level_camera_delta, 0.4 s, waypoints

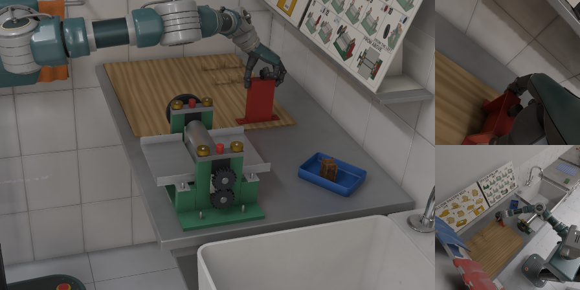R 173 756 1646, 0 100 0, 95 0 32, 73, tips 15 0 124, 23 88 126, 6 88 125, -10 41 66, -22 39 59. Base. Camera 1739, 3 51 86, 100 -6 0

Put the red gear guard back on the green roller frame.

R499500500500500500481t501523500i500490499m500489499r500500497l500500497 B500500500
